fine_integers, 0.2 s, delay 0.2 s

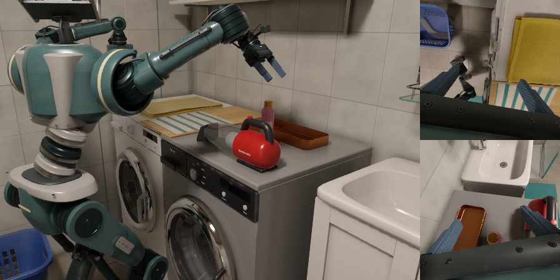R 495 -459 1112, 1 -71 -71, -100 -2 1, 110. L 515 317 1071, 0 0 -100, 87 -49 0, 110. Base. Camera -605 -933 1276, 79 53 -32, 56 -83 0
49465,-45920,111231,17799,-17397,7310,11000,51529,31694,107050,27093,15885,-51,11000,0,0,0

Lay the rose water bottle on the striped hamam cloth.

49465,-45939,111245,17816,-17402,7324,11000,51512,31680,107068,27104,15891,-43,11000,2555,3796,893
